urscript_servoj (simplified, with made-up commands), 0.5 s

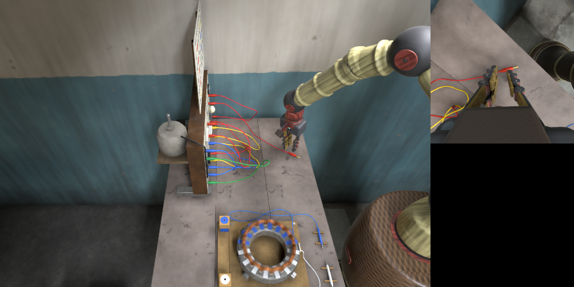R joints 44 13 40 90 -17 37 100, 391 -414 60, -11 -14 -98, -76 65 -1, 23. Torso joints 229. Base. Camera 596 461 984, 10 -68 -73, -99 -11 -3
servoj([0.7653, 0.2289, 0.6966, 1.5671, -0.2979, 0.6479, 1.7496])
rq_move(211)
set_torso([0.229])
set_base([0.000, 0.000, 0.0000])

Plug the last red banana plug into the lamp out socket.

servoj([0.7878, 0.3168, 0.6849, 1.4525, -0.1972, 0.8059, 2.4101])
set_base([0.000, 0.000, 0.0001])
